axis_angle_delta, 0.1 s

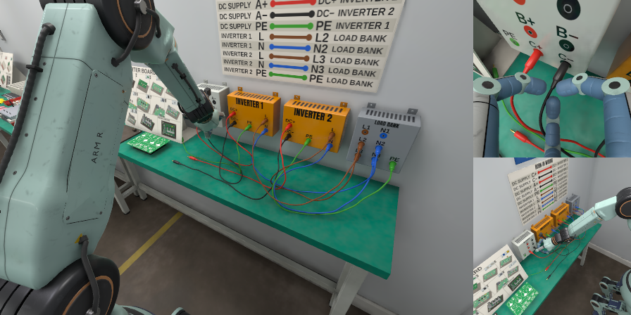R 591 265 123, 66 43 -62, 13 -87 -48, 15, tips 0 -16 133, 12 7 132, -13 9 133. Camera -2 -275 519, 66 48 -58, 55 -84 -6

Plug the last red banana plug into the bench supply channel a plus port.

position: -3.3 0.0 0.6; rotation: -0.41 0.16 0.90 2.8; gripper: 1.6; thumb: 0.0 0.0 0.0; index: 0.1 0.0 0.0; middle: -0.1 -0.1 0.0
